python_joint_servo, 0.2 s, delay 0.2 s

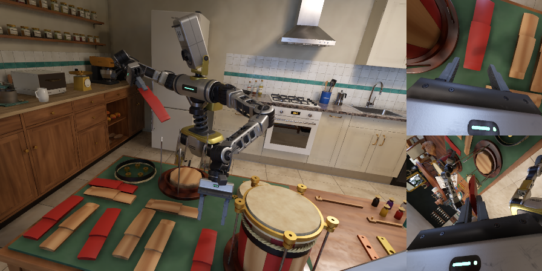R joints 115 44 -95 104 143 -56 64, 397 -13 387, -8 78 -62, -24 -62 -75, 12. L joints 77 70 -94 73 71 -51 43, 527 548 77, 40 24 -88, 50 -86 0, 65. Torso joints 474. Base. Camera 981 862 572, -72 -60 -36, -66 74 8
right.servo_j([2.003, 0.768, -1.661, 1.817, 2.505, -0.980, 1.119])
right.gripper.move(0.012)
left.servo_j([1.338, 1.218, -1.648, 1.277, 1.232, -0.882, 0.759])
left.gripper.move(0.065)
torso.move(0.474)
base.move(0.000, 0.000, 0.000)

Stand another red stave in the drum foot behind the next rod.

right.servo_j([2.002, 0.768, -1.660, 1.817, 2.506, -0.979, 1.118])
right.gripper.move(0.000)
left.servo_j([1.307, 1.200, -1.651, 1.250, 1.233, -0.847, 0.761])
